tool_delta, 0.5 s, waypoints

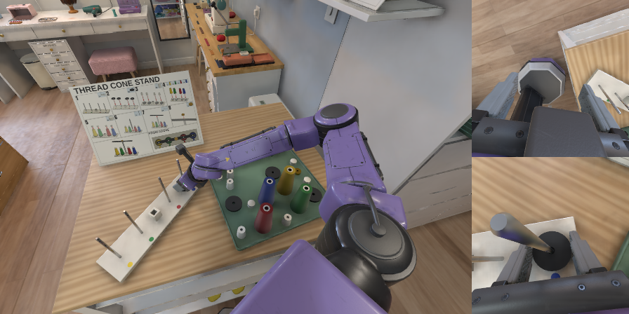R -186 608 437, -54 79 31, 49 0 87, 56. L -459 415 14, 0 100 0, 23 0 97, 94. Base. Camera 643, 0 74 67, 100 0 0

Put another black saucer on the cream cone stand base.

R500500493500500500515 L500500500 B500500500
